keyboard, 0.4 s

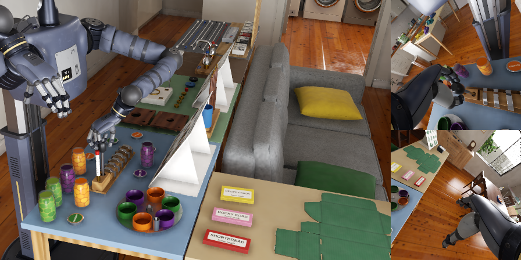R -330 497 1004, 0 100 0, 93 0 -36, 96, tips 15 -12 123, 21 106 124, 4 106 125, -13 107 122, -28 104 102. L -282 858 1435, 0 100 0, 94 0 33, 34, tips 15 -22 124, 24 -70 126, 6 -71 125, -10 -40 66, -21 -39 59. Base. Camera 1034, 3 48 88, 100 -7 0

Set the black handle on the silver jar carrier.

L> f1 x22 thumb 0 -5 0 index 0 7 0 middle 0 6 0
